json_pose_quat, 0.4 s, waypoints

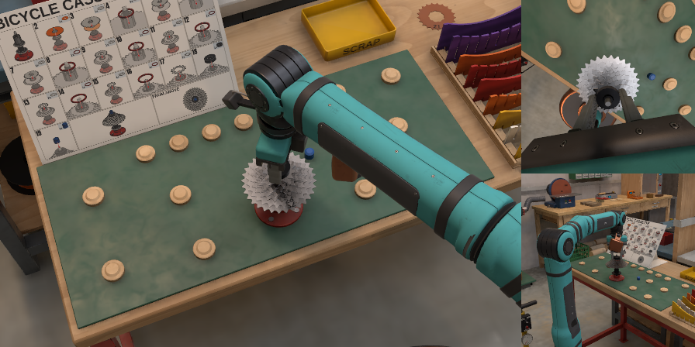R 485 242 139, 0 0 -100, 87 -50 0, 39. Camera -157 408 1143, 53 -11 -84, -24 -97 -2
{"arm": {"position": [0.485, 0.242, 0.139], "rotation": [0.001, 0.865, 0.502, 0.002], "gripper": 0.039}}

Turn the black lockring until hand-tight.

{"arm": {"position": [0.485, 0.243, 0.140], "rotation": [-0.002, 0.867, 0.498, 0.001], "gripper": 0.053}}
